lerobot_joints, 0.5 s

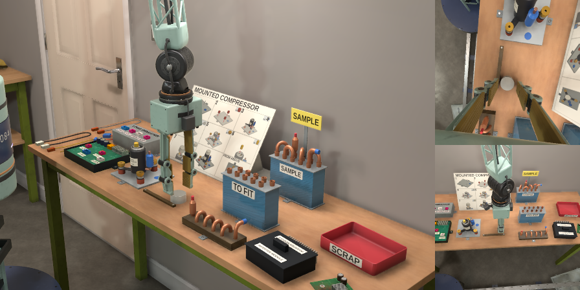R joints 10 51 122 0 7 36, 656 -111 763, 0 0 -100, 72 69 0, 56. Torso joints 165. Base. Camera 815 -1655 1458, -3 93 -35, 100 3 0
{"j1.pos": 10.0, "j2.pos": 51.5, "j3.pos": 121.8, "j4.pos": 0.1, "j5.pos": 6.8, "j6.pos": 36.2, "grip.pos": 32, "t1.pos": 165.2, "forward.pos": 0.0, "left.pos": 0.0, "turn_left.pos": 0.0}

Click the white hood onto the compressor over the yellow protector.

{"j1.pos": 10.1, "j2.pos": 53.4, "j3.pos": 121.5, "j4.pos": -0.1, "j5.pos": 5.0, "j6.pos": 36.3, "grip.pos": 32, "t1.pos": 165.2, "forward.pos": 0.0, "left.pos": -0.1, "turn_left.pos": 0.0}
